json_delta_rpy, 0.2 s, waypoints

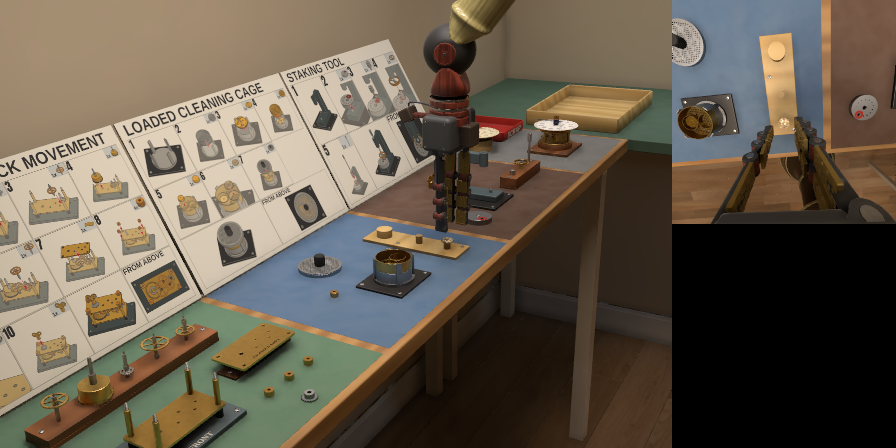R 640 14 67, 1 0 -100, -29 -96 0, 34. Base. Camera 367 1272 562, 33 -87 -37, -94 -33 -5

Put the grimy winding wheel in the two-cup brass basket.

{"arm": {"position": {"x": 3.0, "y": -0.6, "z": -25.6}, "rotation": {"roll": 0.2, "pitch": 0.2, "yaw": -0.2}}, "base": {"forward": -0.2, "left": 0.5, "turn_left": 0.0}}
